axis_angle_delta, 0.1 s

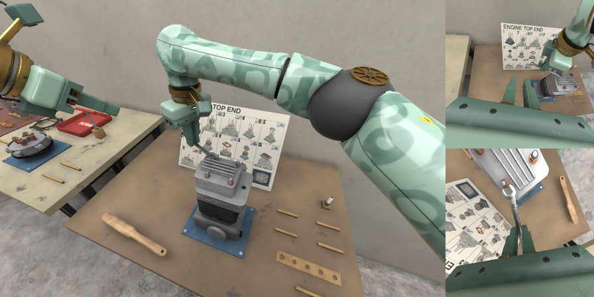R 536 82 286, 1 1 -100, -72 70 0, 10. L 492 236 405, 59 -40 -70, -57 -82 0, 15. Base. Head 0 41. Camera 180 0 569, 75 0 -66, 0 -100 0

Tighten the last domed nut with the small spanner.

right position: 0.1 -0.3 -0.1; rotation: -0.46 0.03 -0.89 1.1; gripper: 0.0
